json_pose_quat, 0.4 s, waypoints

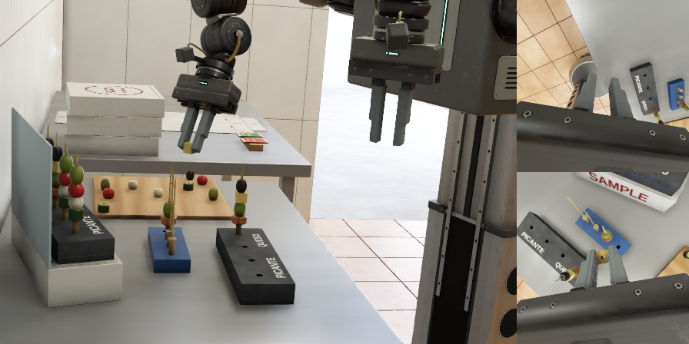R 478 -153 189, 42 27 -87, 54 -84 0, 17. L 421 301 298, 0 0 -100, 57 -82 0, 20. Camera 1108 1099 490, -51 -83 -24, -86 51 7
{"right": {"position": [0.478, -0.153, 0.189], "rotation": [0.072, -0.927, -0.270, -0.249], "gripper": 0.017}, "left": {"position": [0.421, 0.301, 0.298], "rotation": [0.002, 0.954, 0.299, 0.000], "gripper": 0.020}}

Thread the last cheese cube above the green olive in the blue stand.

{"right": {"position": [0.483, -0.142, 0.189], "rotation": [0.068, -0.932, -0.251, -0.250], "gripper": 0.014}, "left": {"position": [0.420, 0.300, 0.299]}}
